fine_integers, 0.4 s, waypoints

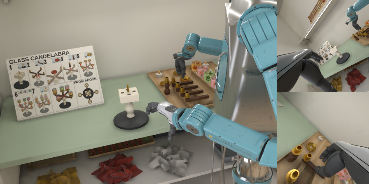R 306 -501 93, 0 0 -100, 45 -90 0, 26, tips 15 26 124, 21 67 125, 4 67 125. L 325 113 173, 39 -37 -84, -62 57 -54, 96, tips 15 12 123, 21 -106 124, 4 -106 125. Base. Camera 171 1050 763, 21 -87 -44, -98 -19 -8
30585,-50085,9282,30578,7195,9,2579,1515,2643,12402,2103,6732,12541,421,6711,12541,32491,11350,17325,-11234,25858,-7581,9600,1514,1197,12310,2121,-10567,12424,410,-10621,12529,0,0,0

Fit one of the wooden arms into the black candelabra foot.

30573,-50102,4828,30578,7195,8,2607,1525,2736,12402,2101,6587,12540,421,6556,12543,32492,11349,17326,-11233,25858,-7580,9600,1513,1197,12310,2122,-10566,12424,410,-10619,12530,-4,0,0
